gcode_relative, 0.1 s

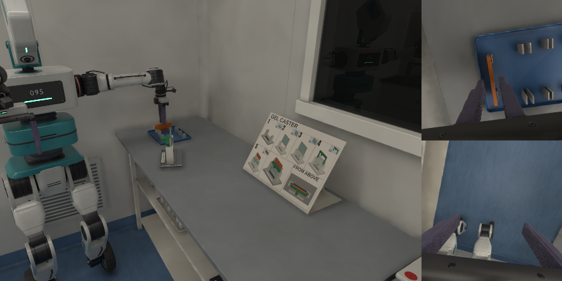R 417 -141 267, 0 0 -100, 0 -100 0, 128. L -93 697 68, 0 0 -100, 99 -16 0, 30. Base. Camera 1503 -195 685, -72 58 -38, 63 78 0

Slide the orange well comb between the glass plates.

T2 G91 G1 X-0.2 Y0.3 Z-3.6
